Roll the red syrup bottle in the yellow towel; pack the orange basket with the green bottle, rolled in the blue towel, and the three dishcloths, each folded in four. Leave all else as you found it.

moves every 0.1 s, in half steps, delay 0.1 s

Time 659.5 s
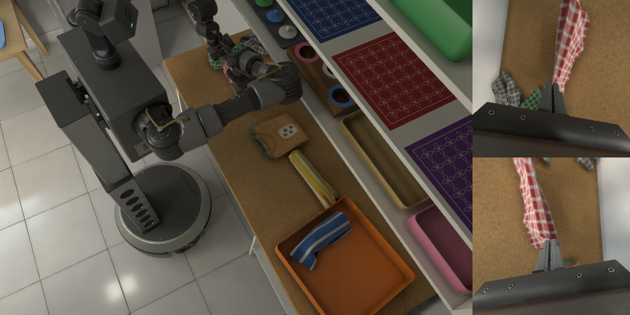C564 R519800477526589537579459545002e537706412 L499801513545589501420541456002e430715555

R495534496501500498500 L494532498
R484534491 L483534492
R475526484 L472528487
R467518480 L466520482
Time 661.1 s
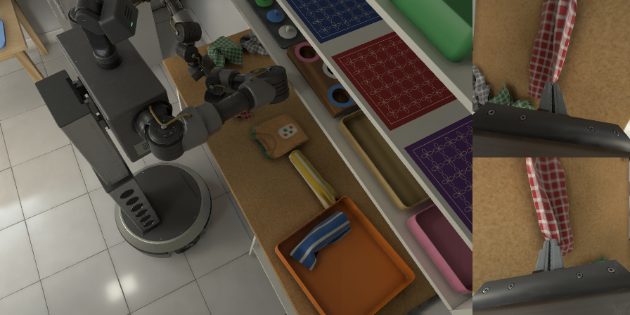C564 R497819465527588539579456544002e529723424 L478819501547588502421544456002e426733555

R472528481 L468530483
R469528482e475526526 L468528483e499526494
R469524482e472522531 L468524483
R467520480498500499500 L468520483
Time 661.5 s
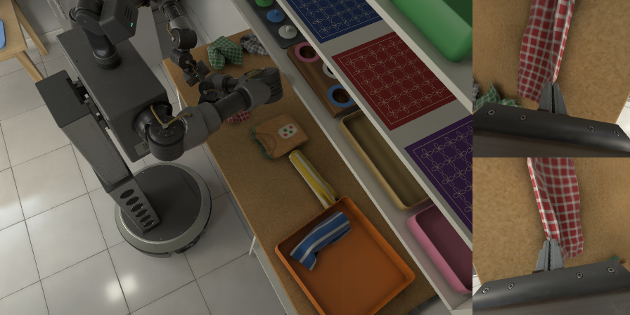C564 R492824462527588539579456544002e526728427 L472824498547588502421544456002e425737555

R469514482 L468516483
R472512481 L468512483
R478508486 L474508488
R484504491 L482504491
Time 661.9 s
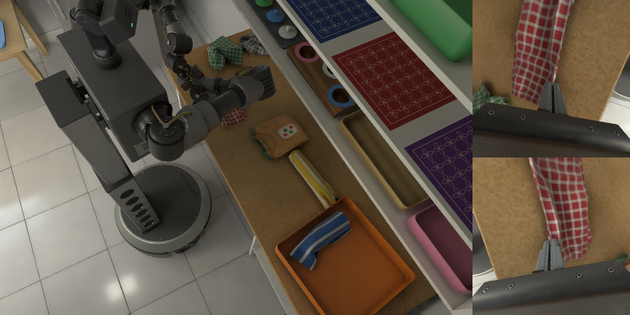C564 R486827459527588539578456544002e519733434 L466827494548588502421544456002e424742554

R492502494 L491502496
R498500496
hold
hold
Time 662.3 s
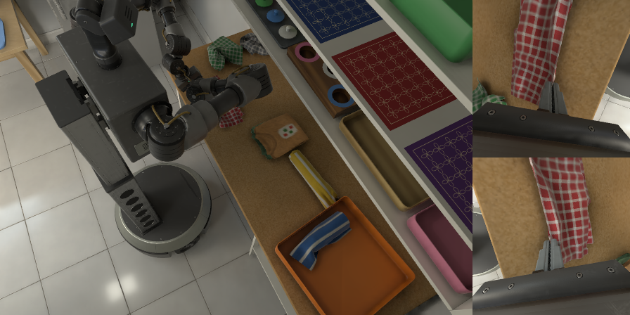C564 R484827458527588539578456544002e518733435 L465827493547588502421544456002e425742553

hold
R500500500500500500514 L500500497503500500514
R499498502500500500513 L502500494503500500513
R499498502
hold
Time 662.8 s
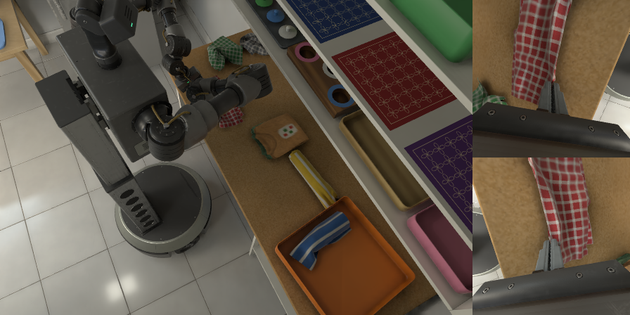C564 R484827458527588539579456544011e518733436 L465827493548588503422544456015e427742552

L500500500
hold
hold
hold
